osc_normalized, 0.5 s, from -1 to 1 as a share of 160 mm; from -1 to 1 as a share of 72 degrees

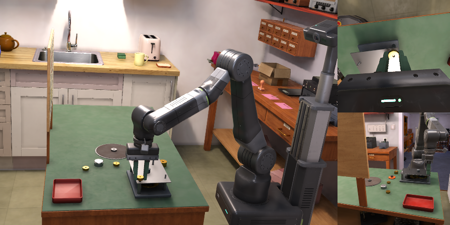R 550 145 85, -1 0 -100, 100 4 -1, 23. Base. Camera 733 1509 798, -18 -93 -32, -98 15 10

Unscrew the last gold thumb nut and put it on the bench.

[0.004, 0.000, 0.005, 0.002, -0.002, 0.826, 0.82, 0.000, 0.000, 0.000]
